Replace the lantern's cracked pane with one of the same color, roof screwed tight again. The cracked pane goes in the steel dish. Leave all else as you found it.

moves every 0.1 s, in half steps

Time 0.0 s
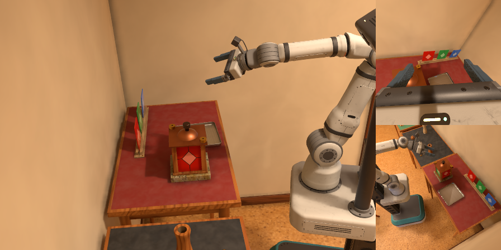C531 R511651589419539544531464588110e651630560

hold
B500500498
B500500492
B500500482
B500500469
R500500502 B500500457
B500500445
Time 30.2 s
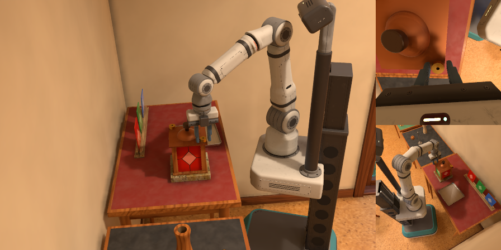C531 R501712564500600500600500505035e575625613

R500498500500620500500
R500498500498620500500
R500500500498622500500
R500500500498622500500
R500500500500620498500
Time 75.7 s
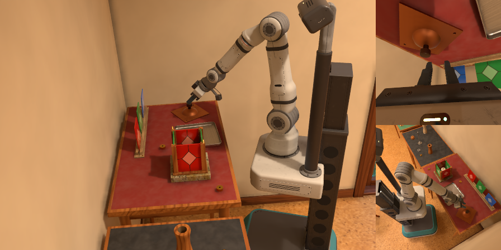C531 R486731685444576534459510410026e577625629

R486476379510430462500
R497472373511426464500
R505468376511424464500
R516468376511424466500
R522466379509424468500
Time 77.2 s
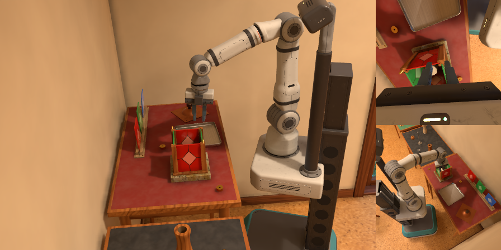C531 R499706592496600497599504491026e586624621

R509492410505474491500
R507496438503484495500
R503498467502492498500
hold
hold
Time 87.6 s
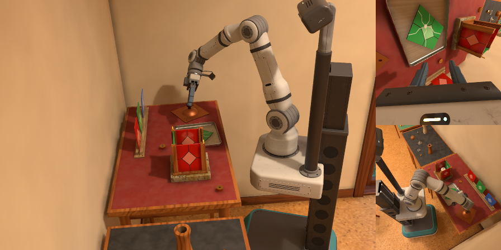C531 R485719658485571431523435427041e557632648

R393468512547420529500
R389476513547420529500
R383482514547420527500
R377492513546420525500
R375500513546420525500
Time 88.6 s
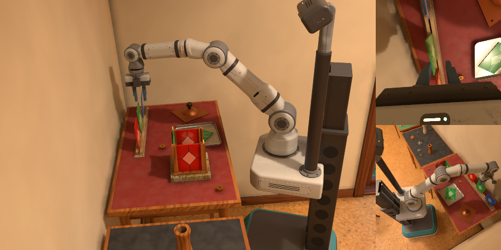C531 R429714662501600498600499500031e518654640

hold
hold
hold
hold
R500500500
R498508498
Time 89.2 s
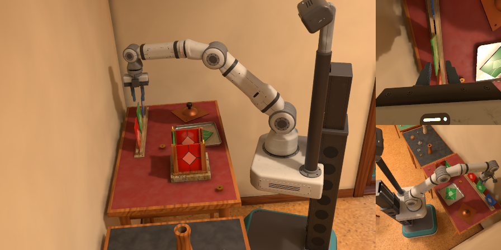C531 R428714662500600500600500503031e518655640

R496524499500498500500
R496536499
R496540499500498500500
R498538498500498500500
R500540500
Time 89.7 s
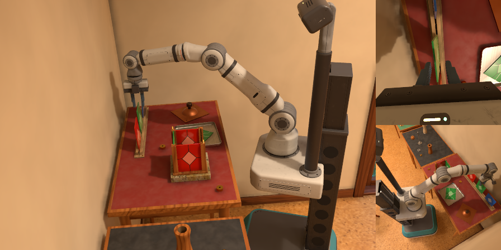C531 R427722662500600500600500504031e516656640

R500538500
R500534500
R502524500
R502512500
hold
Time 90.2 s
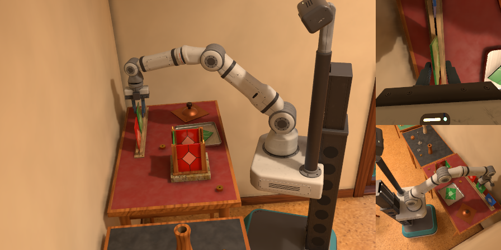C531 R427730662500600500600500504031e516657640

R500498500
R500498500500500500470
hold
R500500500
hold
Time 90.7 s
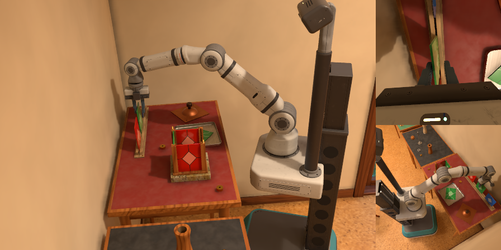C531 R427730662500600500600500504021e516657640

hold
hold
hold
hold
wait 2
R500482500
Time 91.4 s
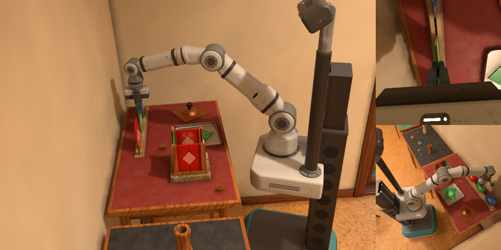C531 R427730662500600500600500504004e516657640

R500466500
R502456500
R502452498
R507442493
R516430483
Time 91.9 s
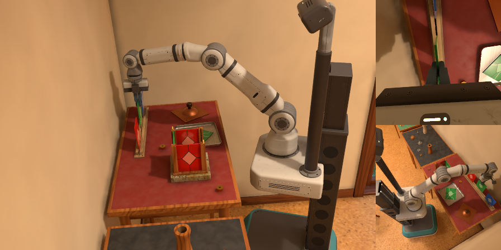C531 R427719661500600500600500504004e517655640

R535420466
R553414449
R566414441
R572416441
R573424436
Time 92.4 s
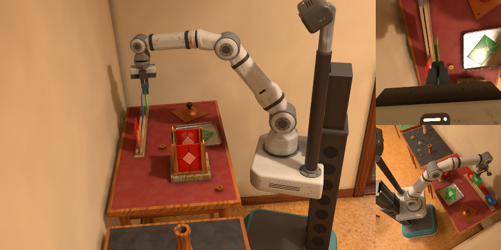C531 R441697649500600500600500504004e532641632

R574430430
R573440422
R572450416
R569460409
R568470401
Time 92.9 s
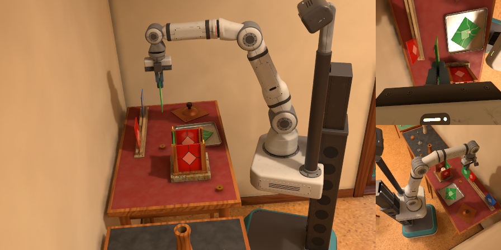C531 R460683628500600500600500504004e553630624

R565478397
R563486395
R563492395
R567496397
R572496400
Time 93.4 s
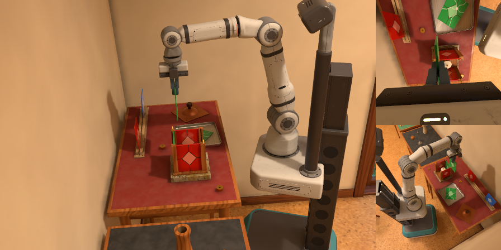C531 R478680601500600501600500504004e569626618

R579498405
R582500413
R581504423
R563516446
R540526468
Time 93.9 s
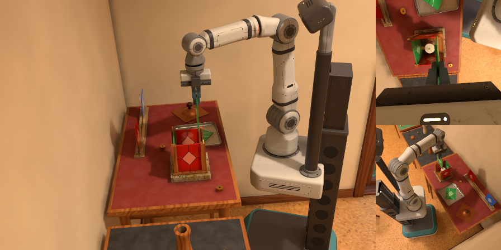C531 R498681580500600501600500504004e582624619

R516524485
R505514495
hold
hold
R500500500
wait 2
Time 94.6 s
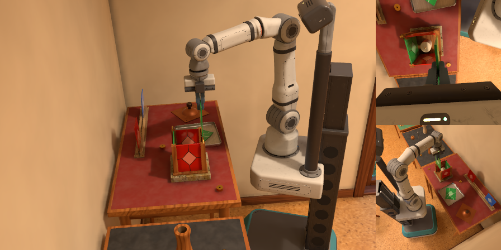C531 R500685579500600500600500504004e583624619

R500504500
R500508500
R500510498
R500510498
R500510500
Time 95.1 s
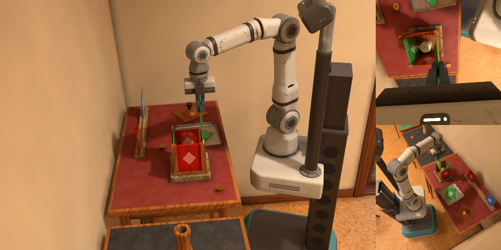C531 R500687578500600500600500504004e583624619

R500510500
R500510500
R500512500
R500512500
R500510500
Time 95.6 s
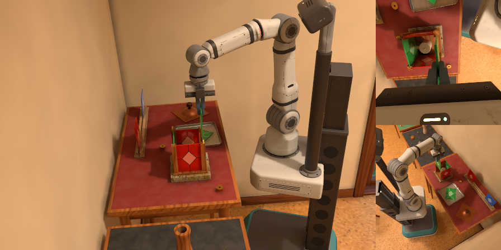C531 R500690578500600500600500504004e583624619

R500510500
R500510502
R500508502500502500500
hold
hold
hold
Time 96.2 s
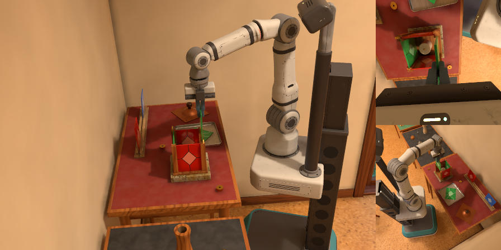C531 R500692579500600500600500504004e583624619

R502522500
R502544500
R502558500
R500558500
R502558502
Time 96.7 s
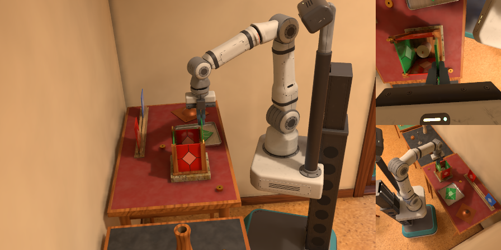C531 R500703578500600500600500504004e581624618

R502558502
R502560502
R502558502
R502550502
R504538501
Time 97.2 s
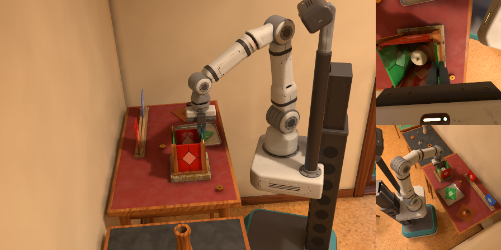C531 R500718579500600500600500504004e577624617

R504530501
R504522501
R504514501
hold
hold
R502498500500500500500
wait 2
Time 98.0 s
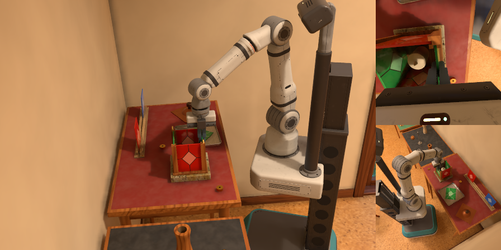C531 R500723579500600500600500504004e575625616

hold
R500498500
hold
hold
hold
R500500500500500500520
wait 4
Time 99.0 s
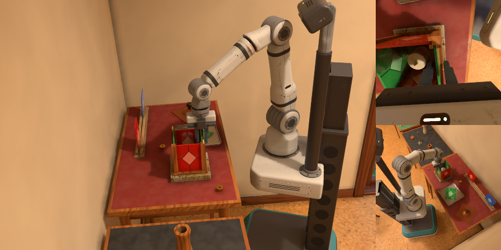C531 R500723578500600500600500504024e575625616

hold
R502494500
R502478502
R504462501
R502450502
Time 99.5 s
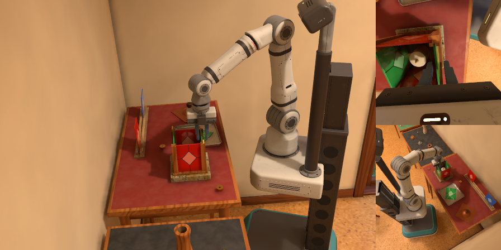C531 R501717579500600500600500504024e577624616

R499444504500502500532
R494448525498510502500
R490456552497520507500
R489476585493532509500
R486496605494542513500
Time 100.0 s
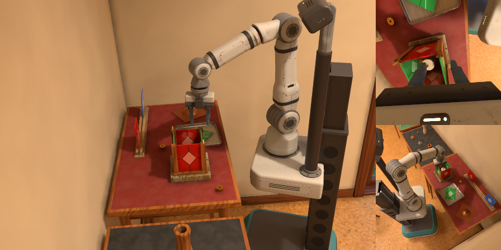C531 R498707592495600497599505486056e585624621

R483510616494550515500
R481516616494554517500
R473524613495558521500
R464532611495562523500
R458540610493566523500
